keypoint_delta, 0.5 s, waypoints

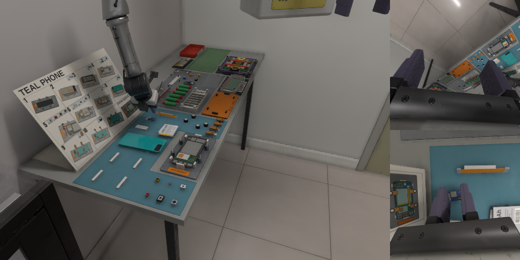R -182 551 975, 11 84 54, 98 0 -19, 20. L 383 122 674, 0 100 0, -97 0 -24, 94. Base. Camera 1413, 0 56 83, 100 0 0

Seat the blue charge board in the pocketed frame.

R494525509500495505500495506 L500501500 B500500500
